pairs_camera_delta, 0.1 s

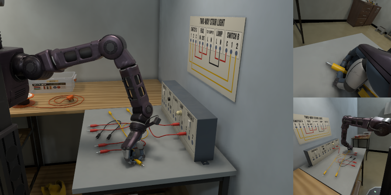R -35 238 878, 25 97 3, -75 22 -63, 5, tips 15 25 90, 16 48 92, 5 37 62, -8 34 56, -18 32 50. Base. Camera 1309, 0 -95 -32

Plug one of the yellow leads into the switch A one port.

position x=+0 y=+0 z=+0 grip=-5 thumb thumb_x=+2 thumb_y=+15 thumb_z=-7 index index_x=+2 index_y=-11 index_z=-9 middle middle_x=+0 middle_y=+0 middle_z=-3 ring ring_x=+0 ring_y=+0 ring_z=-3 little little_x=+0 little_y=+0 little_z=-1 | base forward=+0 left=+0 turn_left=+0.0
